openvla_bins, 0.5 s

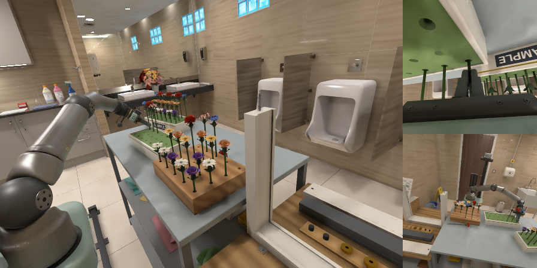R -325 -58 1200, 76 46 46, -35 -30 89, 5. Base. Camera 566, -10 -93 -35

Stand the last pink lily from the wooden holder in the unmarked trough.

129 129 128 127 128 128 64 128 128 128
